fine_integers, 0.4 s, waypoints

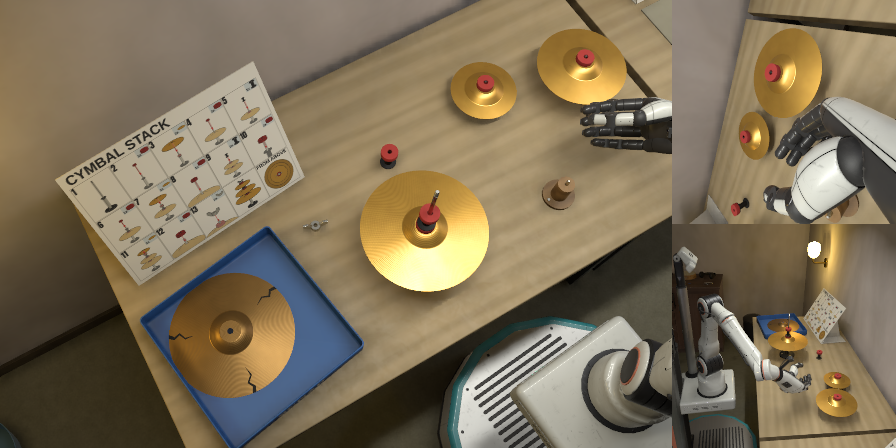R 526 -221 163, 58 80 -15, 45 -46 -76, 42, tips 22 35 177, 30 98 178, 6 99 178, -18 99 173, -39 102 155. Camera 253 585 1335, 29 -20 -94, -55 -83 0
52649,-22128,16295,-18164,-602,-9537,4220,2183,3496,17663,2990,9815,17805,589,9878,17811,-1753,9937,17291,-3909,10174,15515

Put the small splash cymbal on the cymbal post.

52862,-31400,13467,-17336,4788,-9640,4216,2163,3439,17689,2967,9842,17774,588,9871,17814,-1756,9929,17295,-3901,10139,15514
